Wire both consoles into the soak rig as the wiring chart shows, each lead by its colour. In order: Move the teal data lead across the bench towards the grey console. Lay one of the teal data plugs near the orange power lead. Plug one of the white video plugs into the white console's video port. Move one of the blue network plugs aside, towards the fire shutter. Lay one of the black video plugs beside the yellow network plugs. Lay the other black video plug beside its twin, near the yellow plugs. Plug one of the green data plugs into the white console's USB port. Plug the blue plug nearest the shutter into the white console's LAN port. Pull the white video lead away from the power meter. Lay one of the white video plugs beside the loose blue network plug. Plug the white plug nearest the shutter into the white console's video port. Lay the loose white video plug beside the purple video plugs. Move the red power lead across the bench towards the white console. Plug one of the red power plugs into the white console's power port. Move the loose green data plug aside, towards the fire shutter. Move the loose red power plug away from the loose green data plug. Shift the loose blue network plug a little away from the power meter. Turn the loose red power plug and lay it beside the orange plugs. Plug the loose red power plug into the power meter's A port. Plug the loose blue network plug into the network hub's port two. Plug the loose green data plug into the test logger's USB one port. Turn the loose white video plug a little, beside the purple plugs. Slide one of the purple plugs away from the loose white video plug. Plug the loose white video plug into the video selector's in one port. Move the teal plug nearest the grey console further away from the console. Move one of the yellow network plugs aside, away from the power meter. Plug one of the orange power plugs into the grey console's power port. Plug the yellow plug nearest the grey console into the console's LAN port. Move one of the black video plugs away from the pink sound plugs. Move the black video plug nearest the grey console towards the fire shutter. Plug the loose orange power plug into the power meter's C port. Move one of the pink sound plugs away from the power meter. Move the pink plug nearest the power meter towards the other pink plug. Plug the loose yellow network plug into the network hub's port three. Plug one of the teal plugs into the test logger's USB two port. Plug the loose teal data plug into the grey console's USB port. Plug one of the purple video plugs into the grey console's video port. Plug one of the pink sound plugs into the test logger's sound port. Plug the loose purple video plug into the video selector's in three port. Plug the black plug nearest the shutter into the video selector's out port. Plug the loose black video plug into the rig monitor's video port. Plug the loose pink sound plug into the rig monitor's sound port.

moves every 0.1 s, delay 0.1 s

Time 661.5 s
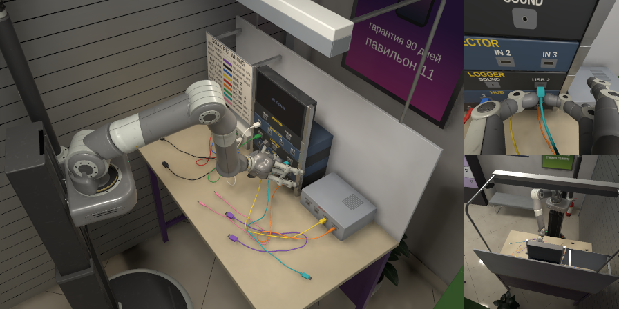C543 R549794547580541543548497412008t500482658i530595676m500514661r470595676e480671484

R503500501
R504501502
R506500504
R507500504
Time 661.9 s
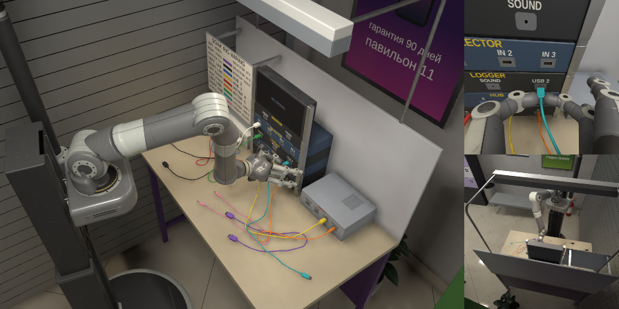C543 R550794547583533545548498412008t500482658i530594677m500514661r470595676e483679481

R507500504
R508500505
R509500506
R508500506
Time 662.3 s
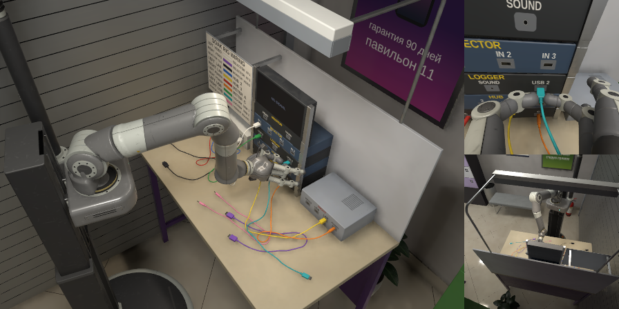C543 R551794548583533545548498412008t500482658i530594677m500514661r470595676e483679482

hold
R506500504
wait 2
R505500503t500507497m500488494
R503500502t500501499m500497499
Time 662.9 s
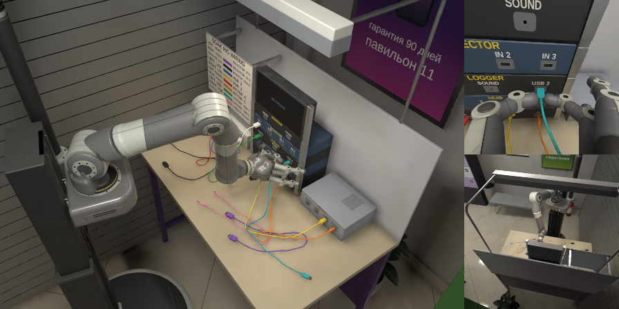C543 R551794548583533545548498412008t500482658i530594677m500514660r470595676e483680482

R500500501t500499500m500501500
R498500499t500497500m500503500e500499502
R495498498t500496500m500504500e499496501
R493494495t500495500i500509496m500506500r500509496e498494497
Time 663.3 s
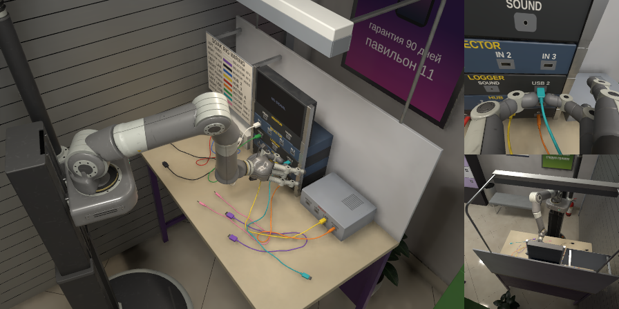C543 R551793548583532545548498412011t500481658i530594677m500516660r470595676e484679482

R491487490t500497500i500517491r500517491e495486493
R489482483500501500500i500522486r500517490e492480491
R490484473498506502500i500519487r500516489
R494491464497512504500i500513490r500514490
